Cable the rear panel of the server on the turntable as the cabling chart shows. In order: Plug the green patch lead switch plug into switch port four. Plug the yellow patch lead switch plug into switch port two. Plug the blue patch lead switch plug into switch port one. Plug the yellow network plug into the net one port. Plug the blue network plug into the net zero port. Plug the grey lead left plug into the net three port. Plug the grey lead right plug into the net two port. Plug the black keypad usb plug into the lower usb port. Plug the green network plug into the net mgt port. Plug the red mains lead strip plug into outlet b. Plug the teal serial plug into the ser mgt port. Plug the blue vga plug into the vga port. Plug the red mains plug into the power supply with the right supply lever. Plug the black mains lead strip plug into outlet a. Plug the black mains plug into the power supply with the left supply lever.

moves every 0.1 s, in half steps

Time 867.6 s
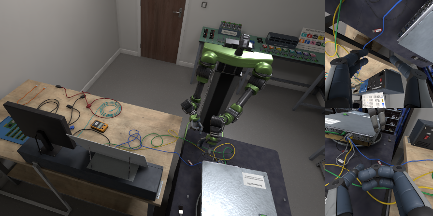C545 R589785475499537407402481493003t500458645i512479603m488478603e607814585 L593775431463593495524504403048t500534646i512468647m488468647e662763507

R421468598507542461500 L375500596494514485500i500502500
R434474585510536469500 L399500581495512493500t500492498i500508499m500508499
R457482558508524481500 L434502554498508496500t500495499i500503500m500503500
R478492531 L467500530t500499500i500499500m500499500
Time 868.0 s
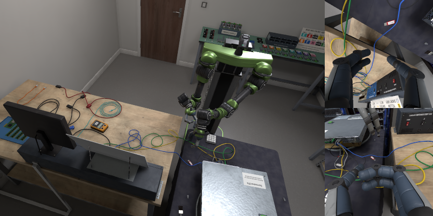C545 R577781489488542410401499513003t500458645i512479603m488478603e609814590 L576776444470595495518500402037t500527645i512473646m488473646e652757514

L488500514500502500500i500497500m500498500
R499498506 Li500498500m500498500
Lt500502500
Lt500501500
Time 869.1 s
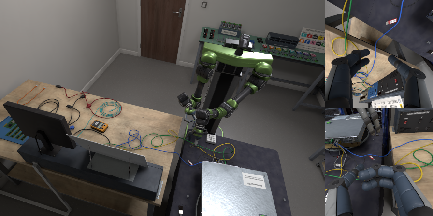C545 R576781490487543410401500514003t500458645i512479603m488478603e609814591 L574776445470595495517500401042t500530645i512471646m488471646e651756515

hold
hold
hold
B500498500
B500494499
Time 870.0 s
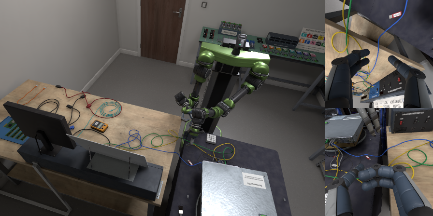C545 R570781492486543411401500515003t500458645i512479603m488478603e603814593 L568776447470595495516500401042t500530645i512471646m488471646e645756516

B501474494
B502470493
B502466492
B502463491
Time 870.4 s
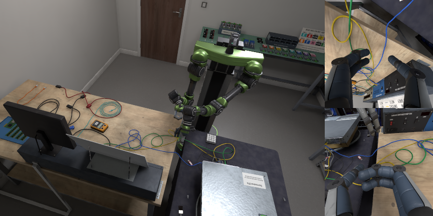C545 R553781497484543411402500517003t500458645i512479603m488478603e591814596 L550776452470595496514500401042t500530645i512471646m488471646e630756519

B502460490
B502456490
B502453489
B502450489
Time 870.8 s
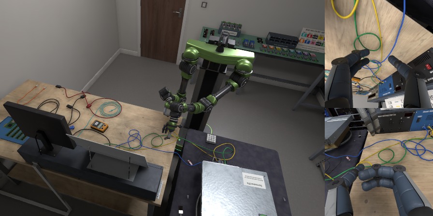C545 R531781505481543411402500520003t500458645i512479603m488478603e572814603 L526776460470595497511500401042t500530645i512471646m488471646e610756524

B503447488
R502498502 B503444487
B503442486
B503439486
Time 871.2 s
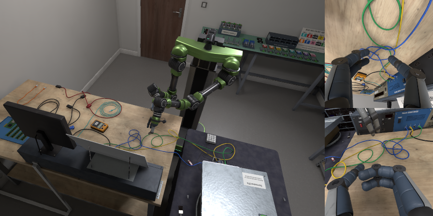C545 R503781515478543412403500524003t500458645i512479603m488478603e549814611 L497776471470595498507500400042t500530645i512471646m488471646e584756531

B503437486
B502435485
B503434485
B503433485
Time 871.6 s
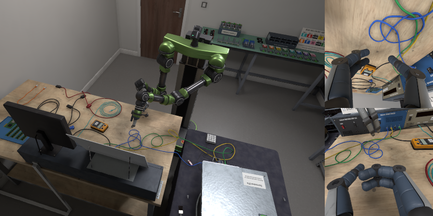C545 R472780529474543413404500528003t500458645i512479603m488478603e523814622 L464776484470595499503500400042t500530645i512471646m488471646e553756541

B503431484
B503430483
B503429484
B503429484
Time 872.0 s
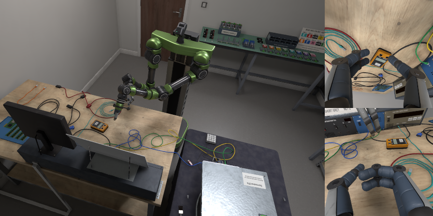C545 R439781545470543415406500533003t500458645i512479603m488478603e494814635 L429776501470595501498500400042t500530645i512471646m488471646e521756553

B503429484
B503429483
B503429483
B503429484
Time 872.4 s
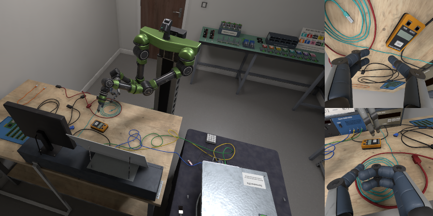C545 R407781563466543416407500538003t500458645i512479603m488478603e466814650 L394776519470595502493500400042t500530645i512471646m488471646e489756566

B503430484
B503431484
B503432484
B503433485
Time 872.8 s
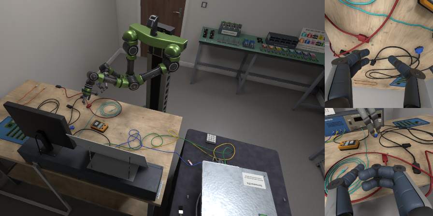C545 R376781581462543418409500542003t500458645i512479603m488478603e440814666 L361776539470595504488500401042t500530645i512471646m488471646e458756581

B503435485
B503437485
B503439486
B503441487
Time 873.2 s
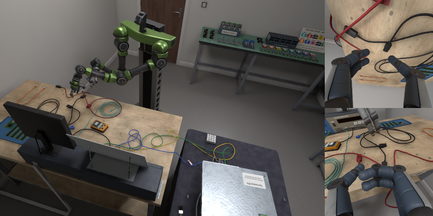C545 R349781599458543420411500546003t500458645i512479603m488478603e416814682 L332776557470595505484500401042t500530645i512471646m488471646e431756596

B503444487
B503446487
B503449488
B502452489
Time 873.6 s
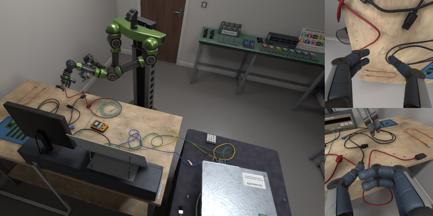C545 R329781614456543421413500549003t500458645i512479603m488478603e396814696 L311776572470595506481500402042t500530645i512471646m488471646e408756610

B502456490
B502459491
B502462491
B502465492
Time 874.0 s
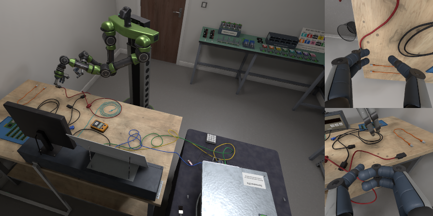C545 R311781629453543423414500552003t500458645i512479603m488478603e381814708 L291776588471595507477500403042t500530645i512471646m488471646e391756621

B502469493
B501473494
B501478495
B501482496
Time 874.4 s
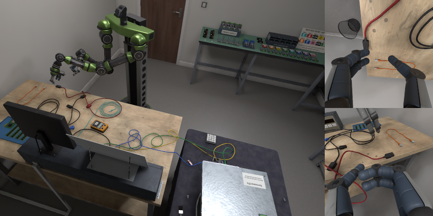C545 R300781637452543423415500553003t500458645i512479603m488478603e372814715 L280776597471595507476500403042t500530645i512471646m488471646e379756629

B501485496
B500489497
B500493499
hold
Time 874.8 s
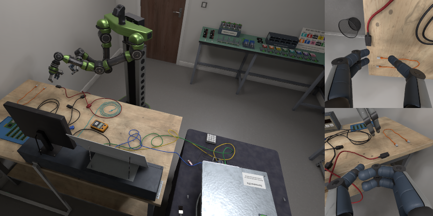C545 R296781641452543424416500554003t500458645i512479603m488478603e368814719 L276776600471595508475500403042t500530645i512471646m488471646e375756632

hold
hold
hold
hold
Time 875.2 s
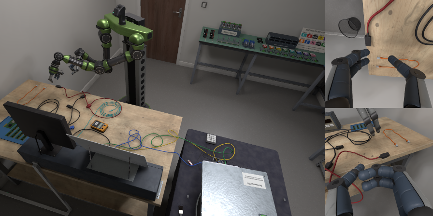C545 R297780640451543424416500554003t500458645i512479603m488478603e368814719 L276776600471595508475500403042t500530645i512471646m488471646e375756632

hold
R482494516500506502500 L499510512
R462490531498512502500 L499522524502502498500
R436486552499520504500 L496538537500504498500
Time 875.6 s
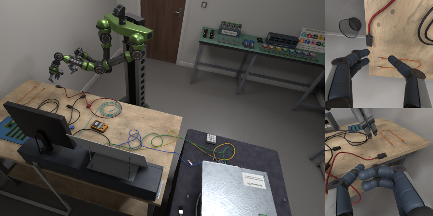C545 R293780643449542425417500556003t500458645i512479603m488478603e367814719 L276778602471595508475501403042t500530645i512471646m488471646e375757633

R420488566499524504500 L495550543500504498500
R409496576500526500500 L495560539498504500500
R411506576500524498500 L496564531498504502500
R433508559500518496500 L500550518500502504500
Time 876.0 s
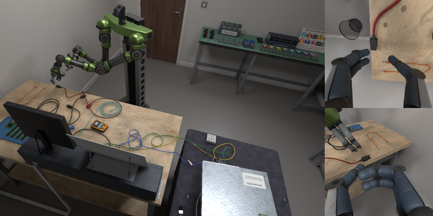C545 R279780654439542432425500567003t500458645i512479603m488478603e362814718 L275788608472596508473500404042t500530645i512471646m488471646e376761636

R460508537500512498500 L501532510
hold
R495500507
hold
hold
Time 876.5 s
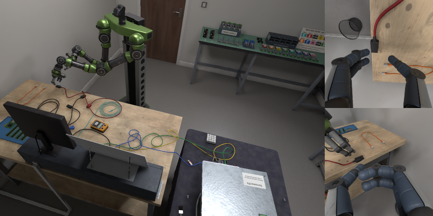C545 R275780658437542435428500569003t500458645i512479603m488478603e361814719 L274790608470595509472500404042t500530645i512471646m488471646e377763637

hold
hold
L503518508
L506538515
L506556519500498500500
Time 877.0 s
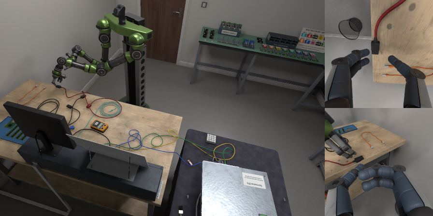C545 R275780658437542435428500569003t500458645i512479603m488478603e361814719 L275794610470595509472500404042t500530645i512471646m488471646e377764637

L506562519
L504554514
L503542508
L504532503
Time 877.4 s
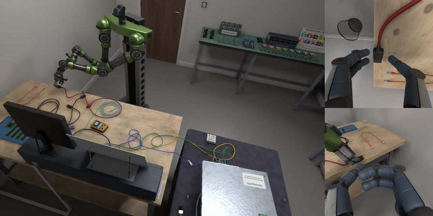C545 R275780658437542435428500569003t500458645i512479603m488478603e361814719 L275802612470595508473500404042t500530645i512471646m488471646e379768639

L504524501
L504518501
L502512502
hold
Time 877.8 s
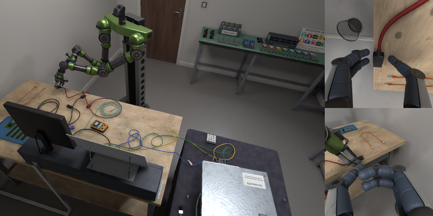C545 R275780658437542435428500569003t500458645i512479603m488478603e361814719 L275805612470595508473500404042t500530645i512471646m488471646e380769639

L502502500
hold
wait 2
Lt500495500i500505500m500504500
hold
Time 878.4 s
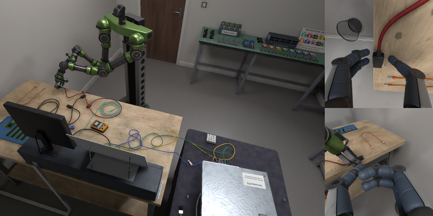C545 R275780658437542435428500569003t500458645i512479603m488478603e361814719 L275806612470595508473500404040t500529645i512472646m488472646e380769639

Lt500495500i500505500m500504500
Lt500495500i500505500m500504500
Lt500495500i500505500m500504500
Lt500495500i500505500m500504500
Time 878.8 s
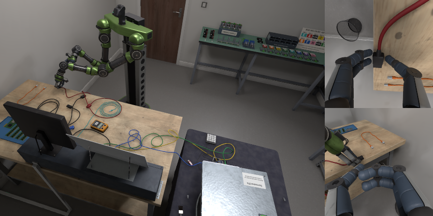C545 R275780658437542435428500569003t500458645i512479603m488478603e361814719 L275806612470595508473500404027t500522645i512478646m488477646e380769639

Lt500495500i500505500m500504500
Lt500501500i500501500m500504500
Lt500501500i500499500m500504500
Lt500492497i500506498m500504499
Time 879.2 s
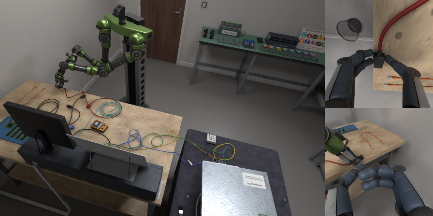C545 R275780658437542435428500569003t500458645i512479603m488478603e361814719 L275806612470595508473500404024t500522646i512480647m488480647e380769639

Lt500478491i500516494m500512495
Lt500468484i500525490m500521491
Lt500468482i500527488m500525489
Lt500470483i500528488
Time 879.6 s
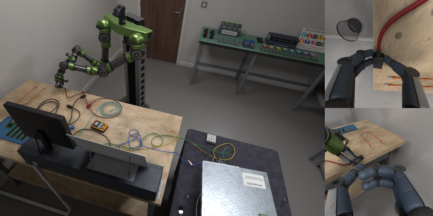C545 R275781658437542435428500569003t500458645i512479603m488478603e361814719 L275806612470595508473500404019t500517644i512480646m488481646e380769639

hold
Lt500471484
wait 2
Lt500484493i500515495m500514495
Lt500499500i500501500m500501500
Lt500501500i500499500m500499500
Lt500502500i500497500m500497500
Lt500503500i500497500m500497500
Lt500508500i500493500m500492500
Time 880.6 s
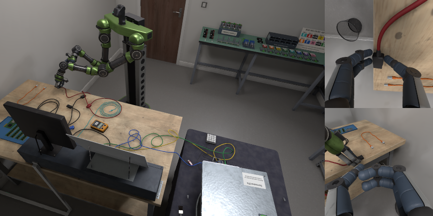C545 R275780658437542435428500569003t500458645i512479603m488478603e361814719 L275806612470595508473500404026t500520644i512477647m488477647e380769639

Lt500509501m500494500
hold
hold
Lt500502500
hold
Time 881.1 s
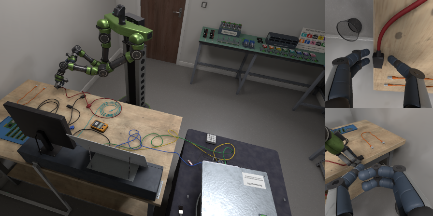C545 R275780658437542435428500569003t500458645i512479603m488478603e361814719 L275806612470595508473500404041t500530645i512471647m488472647e380769639

Lt500501500
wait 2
L504490501
L504476501
L504462501
L502454500
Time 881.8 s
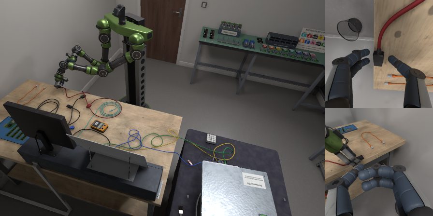C545 R275780658437542435428500569003t500458645i512479603m488478603e361814719 L275803612470595508473500404041t500530645i512471647m488471647e380769639

L504452500
L504450500
L508450499
L508448499
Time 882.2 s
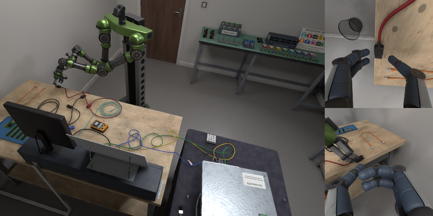C545 R275780658437542435428500569003t500458645i512479603m488478603e361814719 L275796612470595508473500404041t500530645i512471647m488471647e378767639

L508456499
L506470499
hold
hold
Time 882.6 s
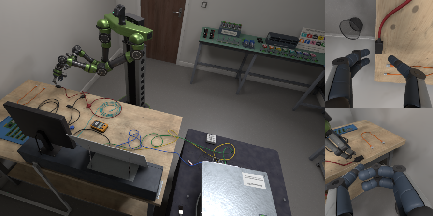C545 R275780658437542435428500569003t500458645i512479603m488478603e361814719 L276791612470595508473500404041t500530645i512471647m488471647e378766638

hold
hold
L500518502500498500500
L496538502500496500500
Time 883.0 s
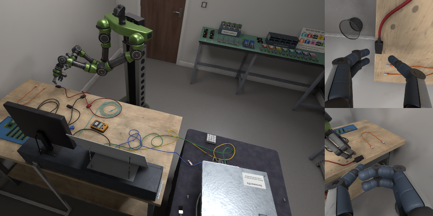C545 R275780658437542435428500569003t500458645i512479603m488478603e361814719 L275792612470595508474500404041t500530645i512471647m488471647e378765638

L494556503500494500500
L494562503
L496554502498496502500
L500542502
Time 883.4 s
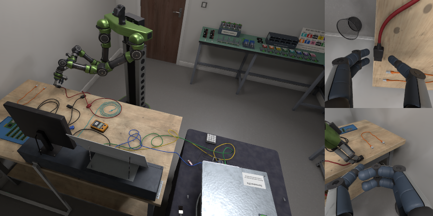C545 R275781658437542435428500569003t500458645i512479603m488478603e361814719 L274801612470595507476500403041t500530645i512471647m488471647e378767639

L502530502
L504524500
L502518500
L502512500
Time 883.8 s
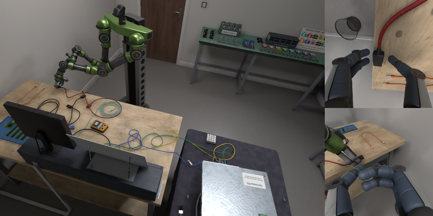C545 R275780658437542435428500569003t500458645i512479603m488478603e361814719 L274805612470595507477499403041t500530645i512471647m488471647e379768639

hold
hold
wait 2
Lt500496500i500506500m500505500
hold
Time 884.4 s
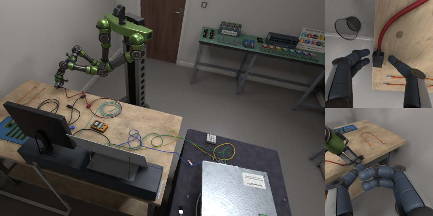C545 R275780658437542435428500569003t500458645i512479603m488478603e361814719 L274806612470595507477499403040t500529645i512472647m488472647e379768639

Lt500496500i500506500m500505500
Lt500496500i500506499m500505500
Lt500496500i500506500m500505500
Lt500496500i500506500m500505500
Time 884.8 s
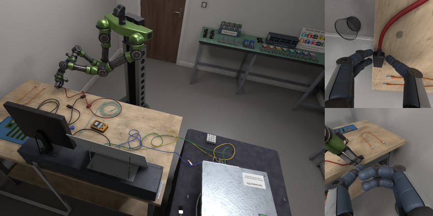C545 R275780658437542435428500569003t500458645i512479603m488478603e361814719 L274806612470595507477499403027t500524645i512480647m488479647e379768639

Lt500496500i500505500m500505500
Lt500499500i500501499m500505500
Li500502499m500501500
Lt500487495i500511496m500509496
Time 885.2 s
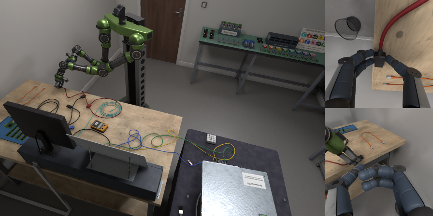C545 R275780658437542435428500569003t500458645i512479603m488478603e361814719 L274806612470595507477499403024t500523646i512482647m488482647e379768639

Lt500474488i500521492m500518492
Lt500467482i500527488m500525488
Lt500469484
Lm500525488
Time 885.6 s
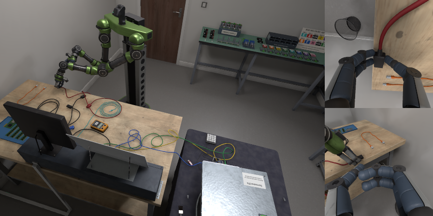C545 R275780658437542435428500569003t500458645i512479603m488478603e361814719 L274806612470595507477499403019t500519644i512483646m488483646e379768639

Li500527487
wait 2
L506468497
L509434493
L511400489
L516380484
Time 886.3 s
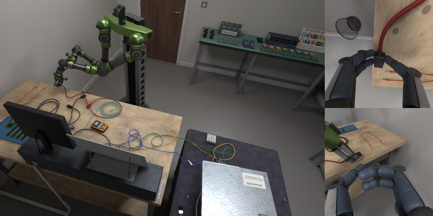C545 R275781658437542435428500569003t500458645i512479603m488478603e361814719 L275798611469595507477499403019t500519644i512483646m488483646e379767639

L533370476497498494500
L552368465495496489500
L581376452490490483500
L604386441486484484500
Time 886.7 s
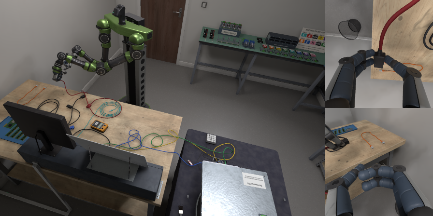C545 R275781658437542435428500569003t500458645i512479603m488478603e361814719 L281778606473596504478498402019t500519644i512483646m488483646e377763636

L621394435483474490500
L631400433480466498500
L637404433477458509500
L639406436476454517500
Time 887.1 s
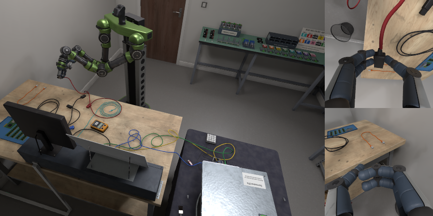C545 R275780658437542435428500569003t500458645i512479603m488478603e361814719 L300762595475596490494488401019t500519644i512483646m488483646e379766634

L641408436473448526500
L643410438469446530500
L646412440468442532500
L648414443466442532500
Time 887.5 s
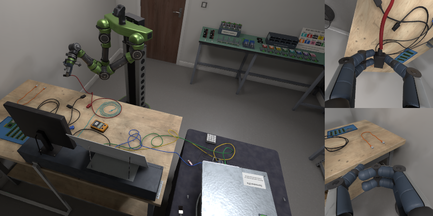C545 R275780658437542435428500569003t500458645i512479603m488478603e361814719 L321748585467589468524475406019t500519644i512483646m488483646e384773633

L649414447463440529500
L643416452463440525500
L622428461468448518500
L595442470475460511500
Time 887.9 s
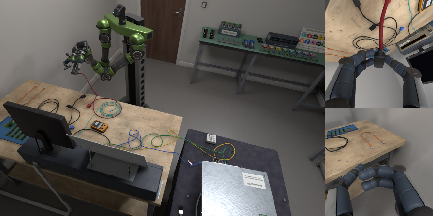C545 R275780658437542435428500569003t500458645i512479603m488478603e361814719 L343735577468575442555465424019t500519644i512483646m488483646e386777633

L560464482484474504500
L533480490
hold
Lt500471486m500526488
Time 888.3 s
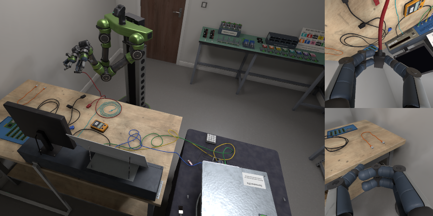C545 R275781658437542435428500569003t500458645i512479603m488478603e361814719 L350730574473570434564462433019t500519644i512483646m488483646e387777632

hold
hold
hold
hold
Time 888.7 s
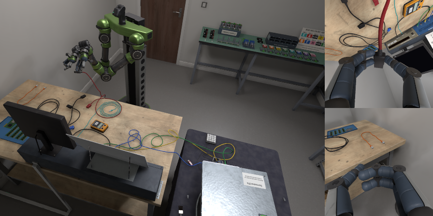C545 R275780658437542435428500569003t500458645i512479603m488478603e361814719 L350730574474570434564461434019t500519644i512483646m488483646e387777632

hold
hold
hold
hold
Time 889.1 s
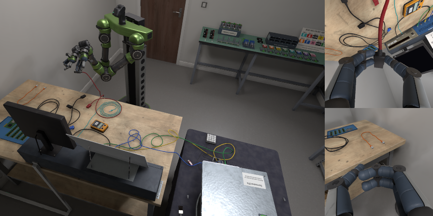C545 R275780658437542435428500569003t500458645i512479603m488478603e361814719 L350730574474570434564461434019t500519644i512483646m488483646e387777632

hold
hold
hold
hold
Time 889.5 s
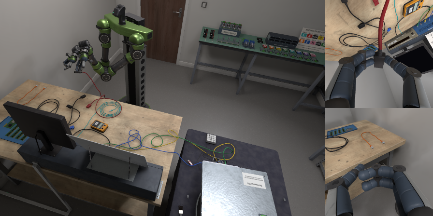C545 R275780658437542435428500569003t500458645i512479603m488478603e361814719 L350730574474570434564461434019t500519644i512483646m488483646e387777632

hold
hold
hold
hold
hold
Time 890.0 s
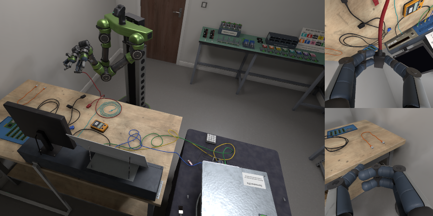C545 R275780658437542435428500569003t500458645i512479603m488478603e361814719 L350730574474570434564461434019t500519644i512483646m488483646e387777632

B501502502
B507507508
B514516518
B522526528
